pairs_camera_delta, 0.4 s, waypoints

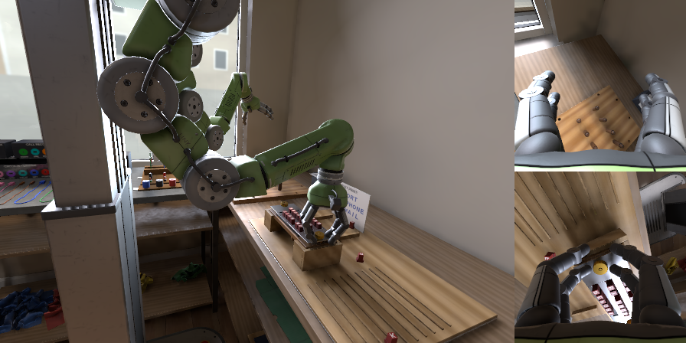R 167 167 626, -6 96 28, -100 -6 2, 28, tips 19 -22 147, 18 22 147, -18 22 146, -18 -22 147. L 3 -281 1252, 32 42 85, 95 -13 -30, 126, tips 18 74 147, 18 -74 147, -18 -74 147, -18 74 147. Base. Camera 425, 5 -96 -27

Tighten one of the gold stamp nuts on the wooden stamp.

R: position x=+14 y=-1 z=+7 rotation rx=+2.8 ry=-50.1 rz=-15.0 grip=-1 thumb thumb_x=+0 thumb_y=+0 thumb_z=+0 index index_x=+0 index_y=+0 index_z=+0 middle middle_x=+0 middle_y=+1 middle_z=+1 ring ring_x=+0 ring_y=-1 ring_z=+0 | L: position x=+0 y=+0 z=+0 rotation rx=-0.1 ry=+0.0 rz=+0.0 | base forward=+0 left=+0 turn_left=+0.0
